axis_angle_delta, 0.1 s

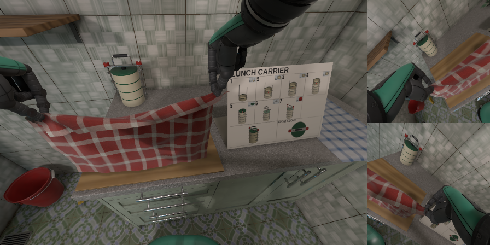R 366 -68 1219, -1 0 -100, 98 20 -1, 0, tips 15 40 123, 17 54 124, 7 45 63, -10 43 56, -22 42 51. L 316 286 1192, -1 -1 -100, -100 -8 1, 0, tips 16 -40 123, 16 -54 124, 6 -45 63, -10 -43 56, -22 -42 51. Base. Head 0 40. Camera 114 0 1363, 72 0 -69, 0 -100 0

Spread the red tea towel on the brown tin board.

right position: 0.0 0.0 0.0; thumb: 0.5 3.3 -1.8; index: 0.7 -3.2 -1.9; middle: 0.0 0.0 0.0; ring: 0.0 0.0 0.0; little: 0.0 0.0 0.0
left thumb: 0.4 -3.4 -1.9; index: 0.7 3.3 -2.0; middle: 0.0 0.0 0.0; ring: 0.0 0.0 0.0; little: 0.1 0.1 0.1
base: 0.0 0.0 0.0
